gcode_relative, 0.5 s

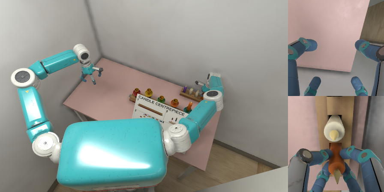R 487 -623 76, 1 1 -100, 26 -97 -1, 17, tips 0 -16 123, 17 0 123, 0 14 123, -13 0 123. L 504 170 334, 1 0 -100, -92 -39 -1, 78, tips 0 45 123, 45 0 123, 0 -45 123, -45 0 123. Base. Camera -198 -112 1177, 54 -4 -84, -7 -100 0

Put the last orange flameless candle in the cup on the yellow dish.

T1 G91 G1 X-15.2 Y13.5 Z47.0 A-0.1 B0.2 C0.0 S1.2
T1 M100 (thumb) 0.0 5.4 -3.9
T1 M100 (index) -7.0 0.0 -5.5
T1 M100 (middle) 0.0 -7.0 -6.3
T1 M100 (ring) 6.2 0.0 -6.1
T2 G91 G1 X0.0 Y0.0 Z0.0 A0.0 B0.0 C0.0 S77.9
